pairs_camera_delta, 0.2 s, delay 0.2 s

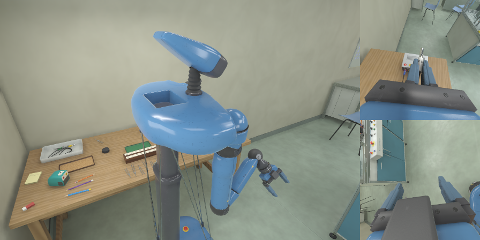R 543 365 1039, 63 78 5, -75 62 -25, 94. L 238 -219 1757, 75 33 57, 44 40 -81, 12. Base. Camera 1763, 0 -90 -44

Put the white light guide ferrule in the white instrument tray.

L: position x=-21 y=-78 z=-50 rotation rx=+1.9 ry=+2.4 rz=-3.1 grip=-12
